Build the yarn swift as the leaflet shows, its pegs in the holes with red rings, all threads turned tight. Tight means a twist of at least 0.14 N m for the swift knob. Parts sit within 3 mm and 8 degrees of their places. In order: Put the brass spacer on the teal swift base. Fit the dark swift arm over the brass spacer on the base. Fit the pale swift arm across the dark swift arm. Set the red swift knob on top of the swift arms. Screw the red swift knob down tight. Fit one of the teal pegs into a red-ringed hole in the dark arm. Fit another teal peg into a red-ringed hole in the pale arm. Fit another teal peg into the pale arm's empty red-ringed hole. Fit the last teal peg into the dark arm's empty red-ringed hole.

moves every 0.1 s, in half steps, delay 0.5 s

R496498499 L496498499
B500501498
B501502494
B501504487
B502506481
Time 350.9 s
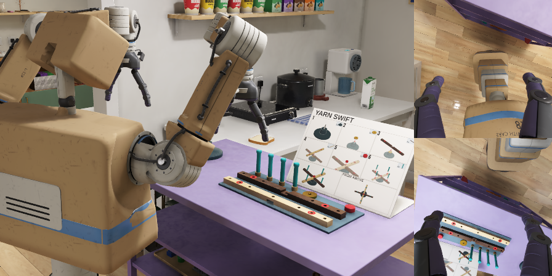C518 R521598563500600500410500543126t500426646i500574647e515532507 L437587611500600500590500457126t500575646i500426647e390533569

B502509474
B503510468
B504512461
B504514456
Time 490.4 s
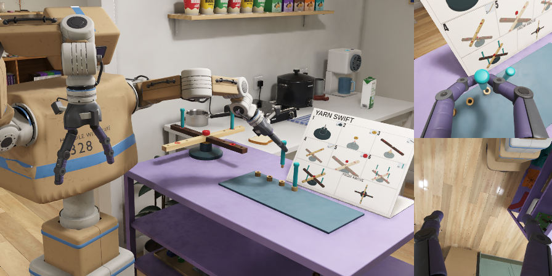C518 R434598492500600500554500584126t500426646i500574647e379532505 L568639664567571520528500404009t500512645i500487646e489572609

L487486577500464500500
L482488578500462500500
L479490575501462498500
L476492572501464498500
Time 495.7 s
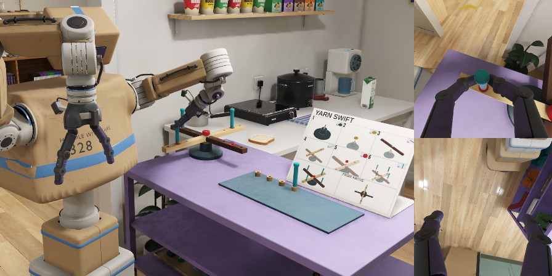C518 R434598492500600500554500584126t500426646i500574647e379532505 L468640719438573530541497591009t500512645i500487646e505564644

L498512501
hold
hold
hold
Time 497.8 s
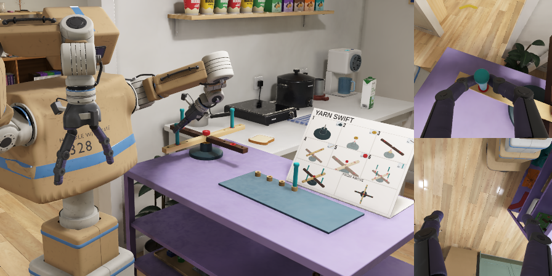C518 R434598492500600500554500584126t500426646i500574647e379532505 L468643718438573530541497591009t500512645i500487646e506566645

Lt500512500i500489500
Li500490500
Li500493501
hold
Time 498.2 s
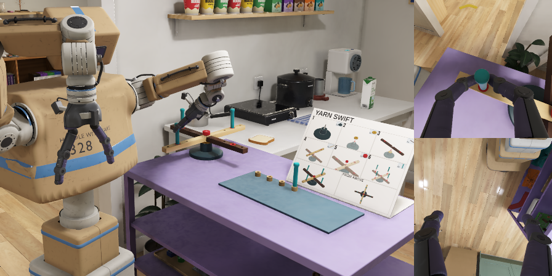C518 R434598492500600500554500584126t500426646i500574647e379532505 L468642719438573530541497591012t500514646i500485647e506566645

hold
L501494498
L515476492
L531458484500502500500
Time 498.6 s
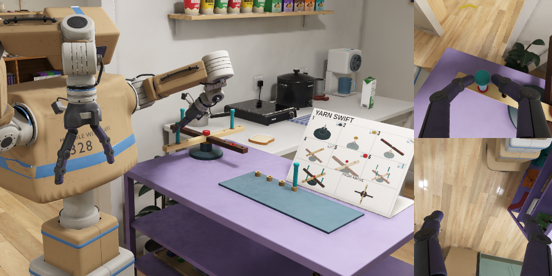C518 R434598492500600500554500584126t500426646i500574647e379532505 L468643719438573530541498591033t500525646i500476646e506566645

L541448478500508500500
L550448477500516500500
L562456478500526500500
L577466478500534500500
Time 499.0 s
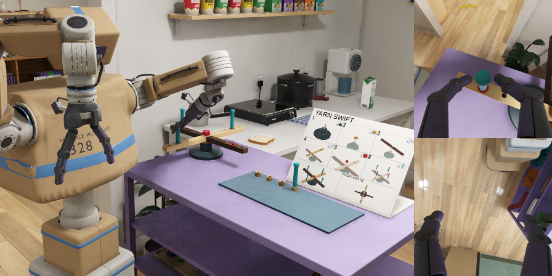C518 R434598492500600500554500584126t500426646i500574647e379532505 L469642718438573529541498591035t500526646i500474647e505565644

L588476475499538502500e478496461
L588486475499538502500
L589494473498538499500
L592500469498538499500
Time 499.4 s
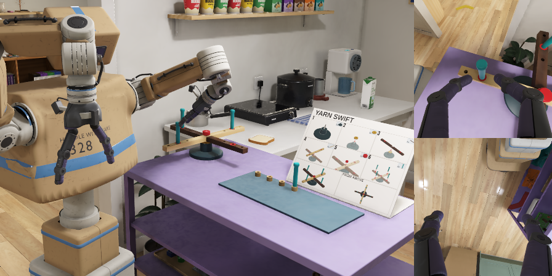C518 R434598492500600500554500584126t500426646i500574647e379532505 L479632714441573535548497587035t500526646i500474647e500560634

L591506465500538500500
L592510461500538500500
L589512456498538499500
L589512450498538499500
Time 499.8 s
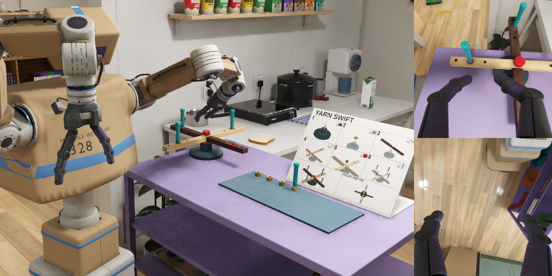C518 R434598492500600500554500584126t500426646i500574647e379532505 L499628709452572550571498571035t500526646i500474647e496561626

L586514445500538500500
L586516439500540500500
L580518435500540500500
L576516430499538498500
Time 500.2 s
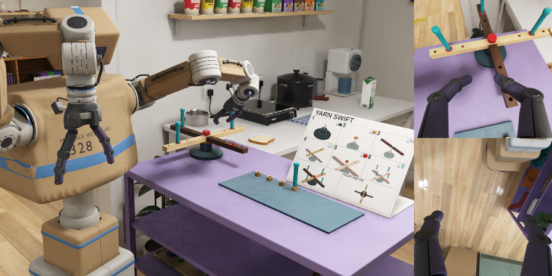C518 R434598492500600500554500584126t500426646i500574647e379532505 L519629701467572561588499548035t500526646i500474647e495564621

L571518424498538499500
L570518420500538500500
L565518416500536500500
L558518412499536498500
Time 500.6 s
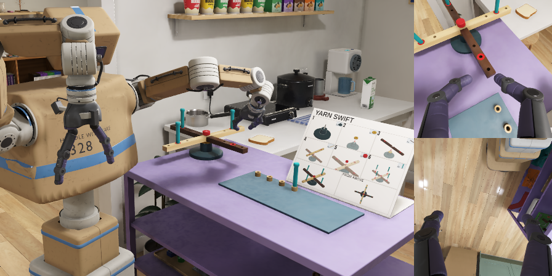C518 R434598492500600500554500584126t500426646i500574647e379532505 L539633689485572568598500521035t500526646i500474647e494569617

L552518411499536498500
L549520406500536500500
L542520410500532500500
L536520415499530498500
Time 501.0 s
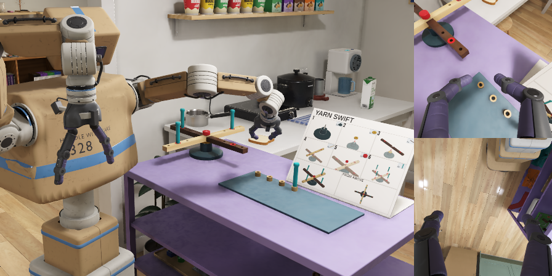C518 R434598492500600500554500584126t500426646i500574647e379532505 L557638670506572569600501491035t500526646i500474647e493574613

L529522433499526498500
L521522460500518500500
L511516482500510500500
hold
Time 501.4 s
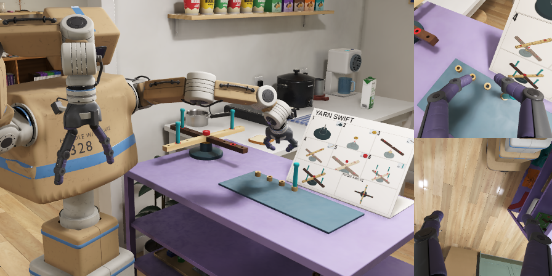C518 R434598492500600500554500584126t500426646i500574647e379532505 L568643650523572566594501466035t500526646i500474647e492579610

hold
hold
hold
hold
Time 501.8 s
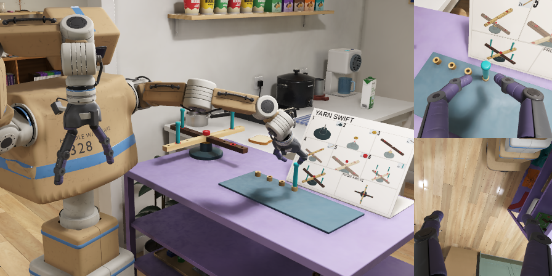C518 R434598492500600500554500584126t500426646i500574647e379532505 L574647640532572562589501454035t500526646i500474647e493583609

L503514518
L510530532
L513536535
L514532533
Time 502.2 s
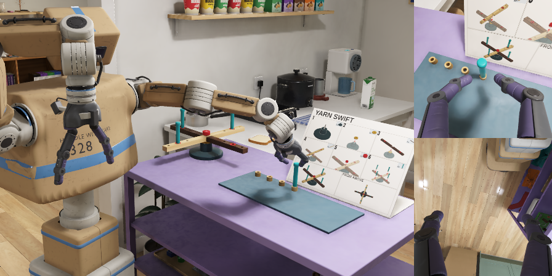C518 R434598492500600500554500584126t500426646i500574647e379532505 L574648640533572562588500453035t500526646i500474647e492583609

L510522525
L505516518
hold
hold
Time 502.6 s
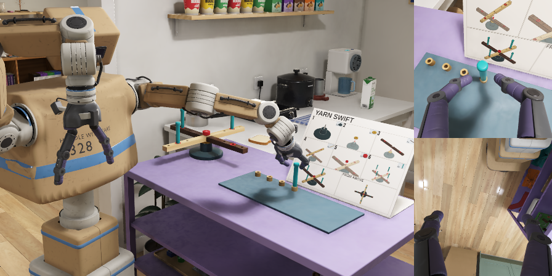C518 R434598492500600500554500584126t500426646i500574647e379532505 L576654645532572562589500454035t500526646i500474647e495587611

hold
Lt500496500i500506499
L497498503
Lt500496500
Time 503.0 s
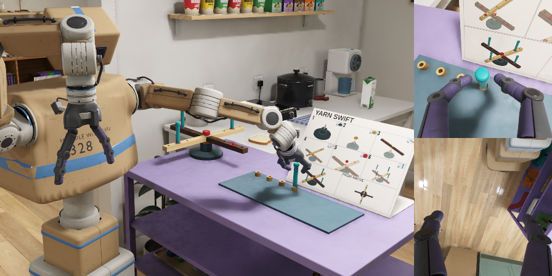C518 R434598492500600500554500584126t500426646i500574647e379532505 L578657648532572562588500453035t500526646i500474647e497590614

Lt500496500i500505500
Lt500496500
Lt500496500i500504500
Lt500496500i500504500
Lt500496500i500504500
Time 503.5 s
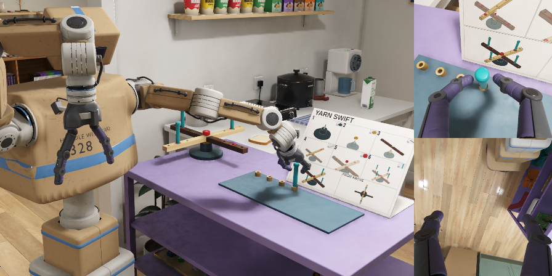C518 R434598492500600500554500584126t500426646i500574647e379532505 L578657648532572562588500453027t500522646i500479646e497590614

Lt500496500i500504500
Lt500496500i500505500
Lt500496498i500507497
Lt500487494i500520490
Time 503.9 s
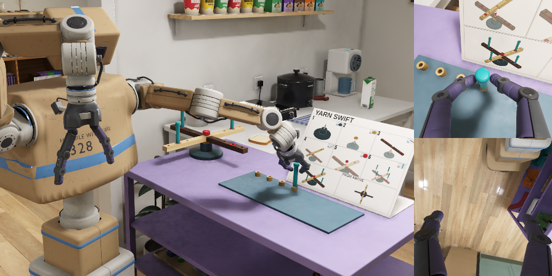C518 R434598492500600500554500584126t500426646i500574647e379532505 L578657648532572562588500453017t500518646i500484646e497590614

Lt500479489i500531482
Lt500477488i500532481
L498490501i500532481
L498480501
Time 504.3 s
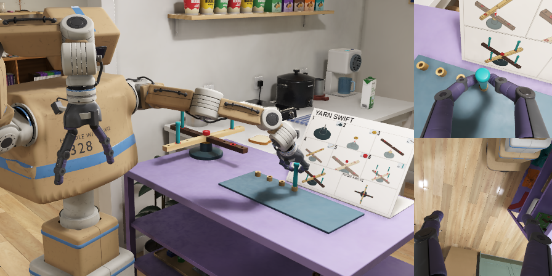C518 R434598492500600500554500584126t500426646i500574647e379532505 L578657648532572562588500453013t500515646i500486647e497590614

L496470501t500483492i500525487
L496464501t500490496i500517493
L498458501t500491497i500515494
L498458501
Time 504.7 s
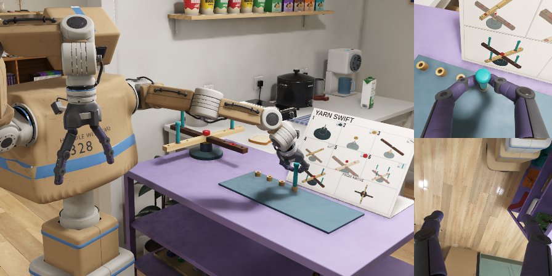C518 R434598492500600500554500584126t500426646i500574647e379532505 L578657648532572562588500453009t500513645i500488645e497590614

L498464501t500490496
hold
hold
hold
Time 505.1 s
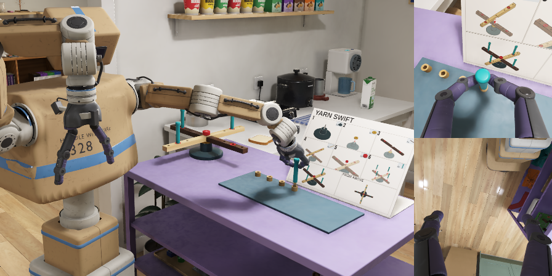C518 R434598492500600500554500584126t500426646i500574647e379532505 L578650648533572561588500453010t500514645i500487646e496586613

L489484526499490502500
L479470552498478501500
L468464578498470501500
L458466590498468501500
